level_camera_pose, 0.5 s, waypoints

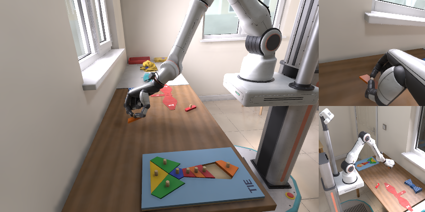R -139 407 727, -24 90 -35, -83 -1 55, 0, tips 25 50 154, 26 78 157, 10 63 89, -15 60 80, -31 59 72. Base. Camera 476, -2 43 90, 100 4 0
R465602432476590465417499555000t500500500i500500500m500500500r500500500l500500500 B500500500

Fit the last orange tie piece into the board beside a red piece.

R500602398501591457400500496000t501505498i501494497l501500501
